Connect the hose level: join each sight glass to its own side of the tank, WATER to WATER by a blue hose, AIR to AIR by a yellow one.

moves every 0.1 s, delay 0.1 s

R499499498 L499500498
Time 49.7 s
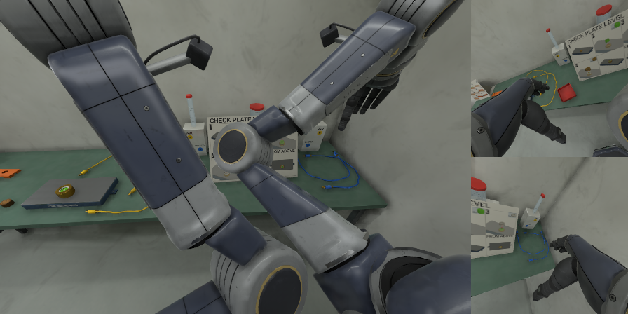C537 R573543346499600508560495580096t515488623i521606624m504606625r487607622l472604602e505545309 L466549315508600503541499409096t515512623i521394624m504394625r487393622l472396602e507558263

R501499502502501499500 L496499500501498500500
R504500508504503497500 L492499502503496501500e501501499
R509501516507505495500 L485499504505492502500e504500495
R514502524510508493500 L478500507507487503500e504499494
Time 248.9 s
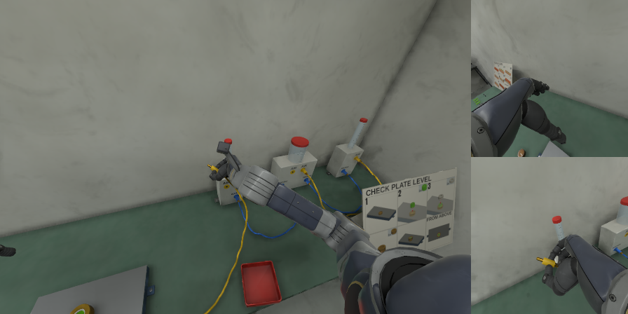C537 R483593348426561528535499594001t517535605i518557608m507545562r490542556l478542551e574609303 L371587288498587549590523463096t515512623i521394624m504394625r487393622l472396602e391609203

R548494510499513500500t503519489i504480486e518502487
R548496510499514499500t503518490i504481487r500501499e516502488
R548499510498514499500t503516492i504483489e515502488
R548502511498515498500t503517491i504482488e515501487
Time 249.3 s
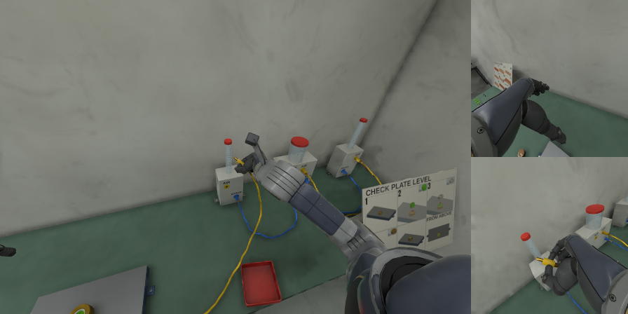C537 R504590353433561542554501584001t517535606i519557608m507545562r490543556l478542551e582611297 L371587288498587549590523463096t515512623i521394624m504394625r487393622l472396602e390609203

R548504512498515497500t503516491e513500487
R548504512497515497500t502512494i503486492l500500499e513500489
R549505512497515497500t501509496i502489494e511500489
R548506512498515497500t501509496e511500489
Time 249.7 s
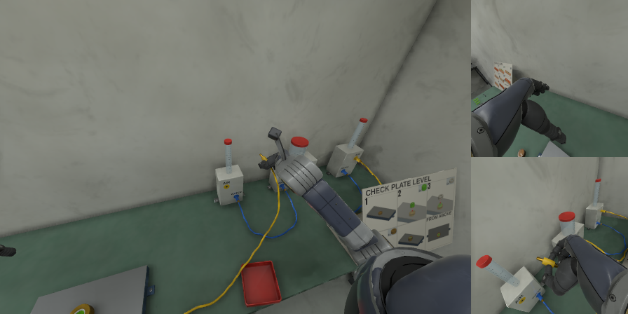C537 R529592360448565555574502568002t518534606i518557608m507545562r490543555l478542550e589611291 L371587288498587549590523463096t515512623i521394624m504394625r487393622l472396602e390609203

R545509511497515497500e509499491
R542512511496513496500l500500501e507499492
R539517511495512495500e506500492
R535523510493511494500e504501494
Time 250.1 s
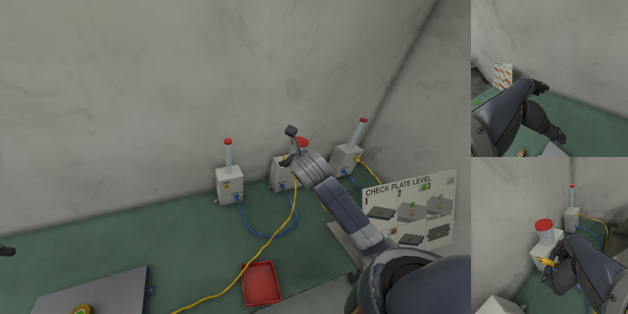C537 R549597366464571561586501551002t518534606i518557608m507545562r490543555l478542551e593611286 L371587288498587549590523463096t515512623i521394624m504394625r487393622l472396602e390609203

R531528509492510493500e503501495
R528532508491509493500t502511494i503488492e502501496
R524537508490507493500t501510495i502489493e500502497
R522541508489506492500e499502499
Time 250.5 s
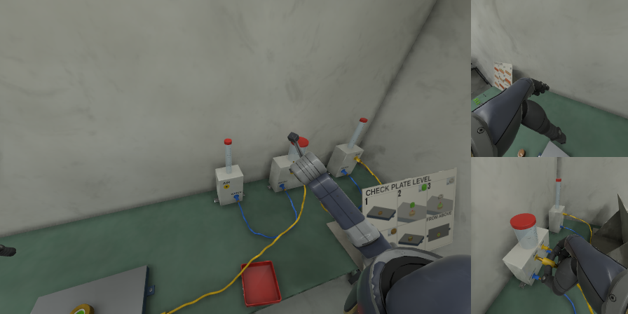C537 R562609369478580556592498539002t518534606i518557608m507545562r490543555l477542551e594612283 L371587288498587549590523463096t515512623i521394624m504394625r487393622l472396602e390609203

R520544508489505491500t501511495i503488493e497502502
R518544507489505492500t501513493i503486491e496501504
R515537506490505493500t501516492i503484490e496500506
R511526504493503495500t501518490i502482488e496499506
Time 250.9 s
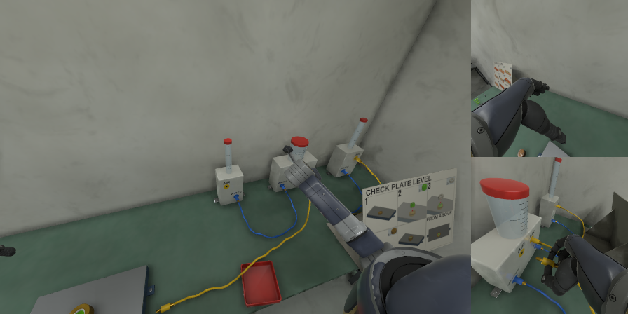C537 R572631373495591541595492531002t519534606i520557608m507545562r490543555l477542551e593613283 L371587288498587549590523463096t515512623i521394624m504394625r487393622l472396602e390609203

R507514502496502497500t502520488i503480486
R502505500t503519489i504481487
Rt502515492i503485490m500500499l501500499
Rt501510496i502489494
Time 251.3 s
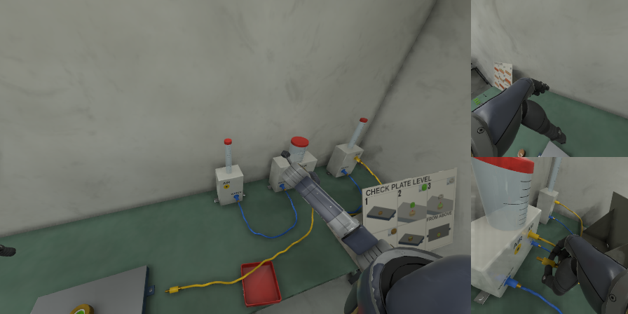C537 R575637374499593536595489529002t518534606i519557608m507545562r490543555l477542551e592613285 L371587288498587549590523463096t515512623i521394624m504394625r487393622l472396602e390609203

hold
Rt501510495
Rm500500501l500500501
R500499499
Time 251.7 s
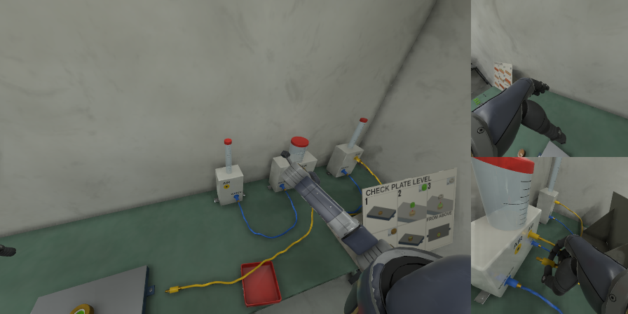C537 R575637374499593536595489529002t518534606i519557608m507545561r490543555l478542550e592613285 L371587288498587549590523463096t515512623i521394624m504394625r487393622l472396602e390609203

hold
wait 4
R499499502
R498499507499500500500
R497499513
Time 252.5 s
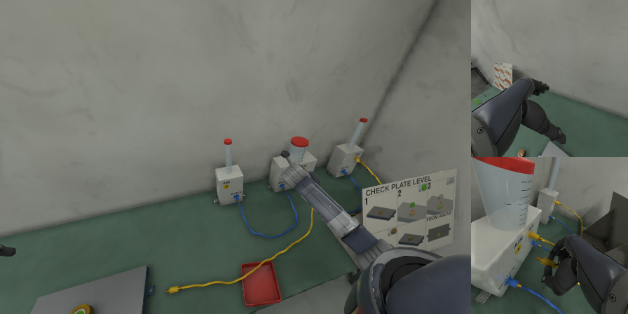C537 R574637375499593536595489529002t518534606i519557608m507545562r490543555l478542551e592612285 L371587288498587549590523463096t515512623i521394624m504394625r487393622l472396602e390609203

R496499517499500500500
R496499517
R496499514499501499500
R497499510
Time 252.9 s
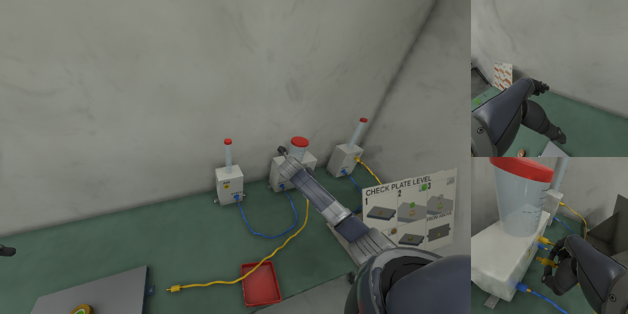C537 R573637381499594535595490529002t518534606i519557608m507545562r490543555l478542551e589610292 L371587288498587549590523463096t515512623i521394624m504394625r487393622l472396602e390609203

R498499507
R499499504
R500499502
hold
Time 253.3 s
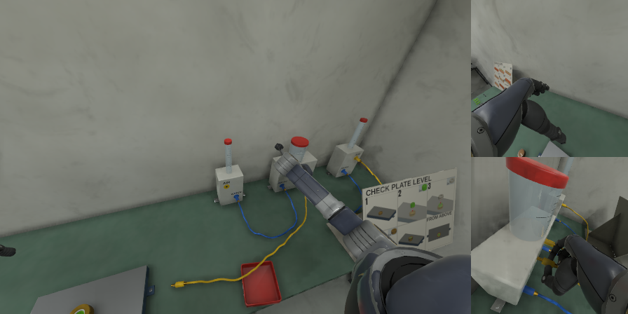C537 R572637385501594534595489528002t518534606i519557608m507545562r490543555l478542551e587608295 L371587288498587549590523463096t515512623i521394624m504394625r487393622l472396602e390609203

hold
R499499503
R497500506e499495506
R495499508t502512494i502487492
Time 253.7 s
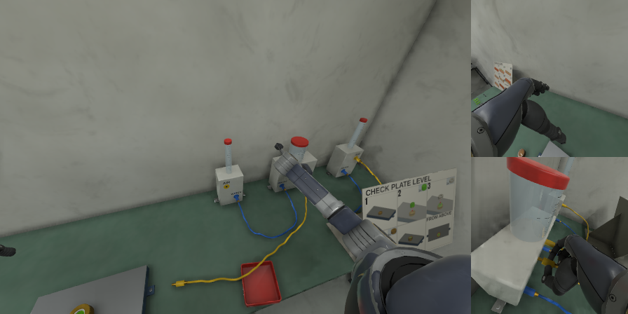C537 R572637386501594534595489528002t518534606i519557608m507545562r490543555l478542551e587608296 L371587288498587549590523463096t515512623i521394624m504394625r487393622l472396602e390609203

R494499510t502515492i502485490
R493499510t503517491i504483489
R493499510t504519489i504481487
R494500508t505520488i505480486
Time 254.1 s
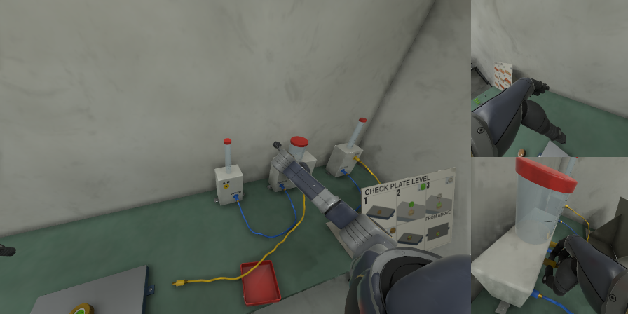C537 R570637389501594534595489528002t516534606i518557608m507545562r490543555l478542551e585606300 L370587289498587549590523463096t515512623i521394624m504394625r487393622l472396602e390609204

Rt504521487i505479485
R498499503
R500499500
R500499500
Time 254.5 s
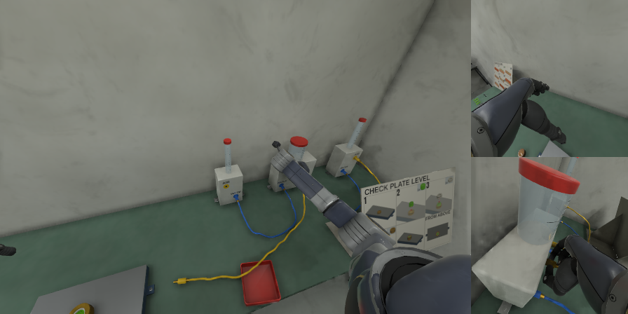C537 R570637390501594534595489528001t516535605i518557608m507545562r490543555l478542551e585606300 L370587289498587549590523463096t515512623i521394624m504394625r487393622l472396602e390609204

R499499501500499500500
hold
hold
R500499498
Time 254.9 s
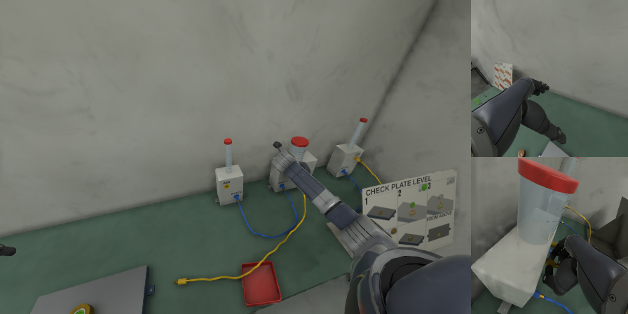C537 R570637389500594534595489528001t517535606i518557608m507545562r490543555l478542551e586606299 L370587288498587549590523463096t515512623i521394624m504394625r487393622l472396602e390609203

R500499496t502516491i503483490
Rt500506497i501494497
R500499499t499499500i499500500
R500500500t499498500i499501499
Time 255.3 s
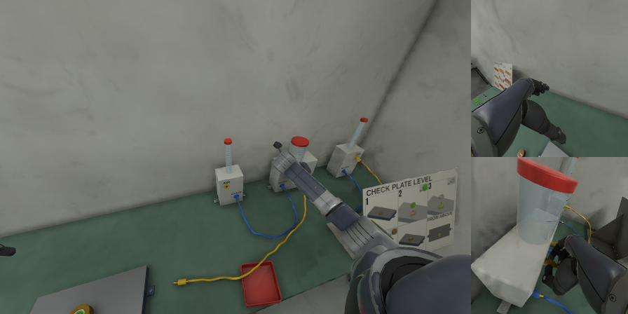C537 R570637388500594534595489529002t518534606i519558608m507545562r490543555l478542551e586607297 L371587288498587549590523463096t515512623i521394624m504394625r487393622l472396602e390609202

R500500500t500497499i500502499
Rt500496501i500503499
R500498499t500491501i499510500m500499505r500498504l501498503
R500492495500499500500t500494501i499509500m500498507r500499503l501497504
